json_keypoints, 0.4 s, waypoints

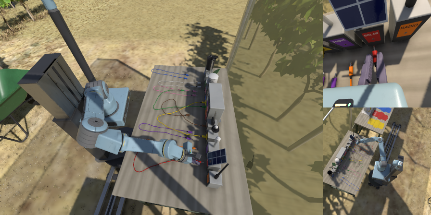R 630 -395 55, 78 -13 -61, -16 -99 1, 10. Camera 492 -643 812, -4 63 -77, 100 0 -6
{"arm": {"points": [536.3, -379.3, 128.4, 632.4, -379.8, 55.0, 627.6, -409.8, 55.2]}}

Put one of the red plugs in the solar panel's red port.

{"arm": {"points": [550.7, -381.9, 131.6, 645.3, -388.1, 57.3, 642.1, -407.8, 57.5]}}
